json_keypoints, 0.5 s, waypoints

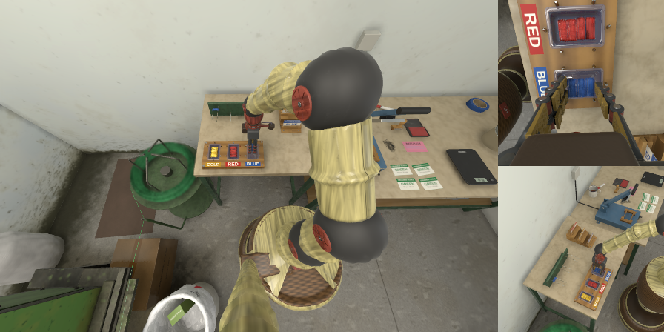R 508 121 873, 1 1 -100, 100 -9 1, 49. Base. Camera 37 186 1608, 44 -5 -90, -10 -99 0
{"arm": {"points": [506.8, 120.0, 993.1, 473.9, 124.4, 872.8, 542.3, 118.4, 873.4]}, "base": [0.0, 0.0, 0.000]}

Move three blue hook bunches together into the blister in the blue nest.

{"arm": {"points": [504.8, 116.3, 990.2, 472.4, 119.6, 870.0, 538.8, 113.8, 870.4]}, "base": [-0.1, 0.0, 0.000]}
